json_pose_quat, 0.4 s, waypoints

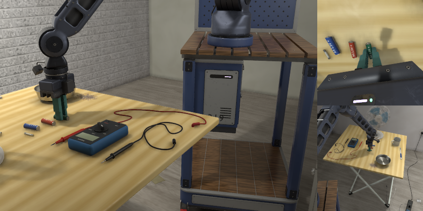R 800 -580 16, 0 0 -100, -99 14 0, 13. Camera 1673 -101 387, -92 -18 -34, -19 98 -1
{"arm": {"position": [0.800, -0.580, 0.016], "rotation": [0.000, -0.657, 0.754, 0.002], "gripper": 0.013}}

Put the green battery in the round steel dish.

{"arm": {"position": [0.789, -0.587, 0.072], "rotation": [0.000, -0.663, 0.749, 0.002], "gripper": 0.000}}
